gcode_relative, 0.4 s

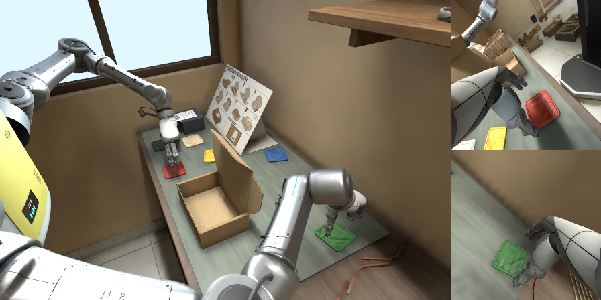R 824 -233 86, 0 0 -100, 99 16 0, 95, tips 10 -4 134, 26 107 136, 7 107 135, -11 43 72. L 485 310 83, 0 -2 -100, 7 100 -2, 95, tips 10 5 134, 26 -107 136, 7 -107 135, -11 -43 71. Base. Camera 362 -557 690, 31 76 -58, 91 -42 -6

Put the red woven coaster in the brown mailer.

T1 G91 G1 X1.4 Y-0.2 Z-1.4 A0.0 B0.0 C0.0 S95.3
T2 G91 G1 X-0.1 Y-0.3 Z0.1 A0.0 B0.0 C0.0 S95.6
